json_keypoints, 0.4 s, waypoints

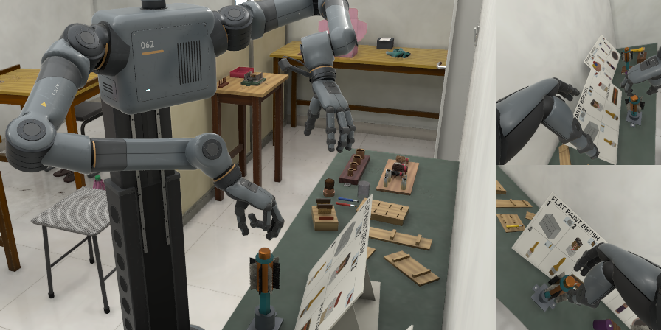R 493 -16 268, 1 0 -100, 74 67 1, 39, tips 17 19 123, 26 74 124, 6 75 124, -13 40 67. L 473 193 434, -3 -16 -99, -98 18 0, 96, tips 17 13 122, 29 -106 123, 6 -107 125, -18 -107 121. Base. Camera 1329 -672 885, -73 55 -39, 61 79 -1
{"right": {"points": [491.9, -16.2, 387.7, 471.0, -35.5, 267.4, 514.6, 4.2, 267.9], "thumb": [16.6, 18.9, 123.4], "index": [26.0, 74.3, 124.4], "middle": [5.6, 74.6, 124.2], "ring": [-13.1, 40.0, 66.7]}, "left": {"points": [476.1, 212.0, 552.0, 415.8, 203.1, 433.5, 530.0, 182.7, 433.7], "thumb": [16.9, 12.6, 122.0], "index": [29.1, -106.0, 123.5], "middle": [5.6, -106.9, 124.6], "ring": [-18.0, -107.0, 121.0]}, "base": [0.0, 0.0, 0.000]}

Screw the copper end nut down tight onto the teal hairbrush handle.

{"right": {"points": [449.9, -41.2, 422.5, 428.7, -60.7, 302.4, 472.1, -21.1, 302.7], "thumb": [16.9, 18.7, 123.2], "index": [25.7, 74.2, 124.4], "middle": [5.6, 74.5, 124.1]}, "left": {"points": [475.4, 211.5, 552.5, 415.2, 202.6, 433.9, 529.4, 182.2, 434.2]}}
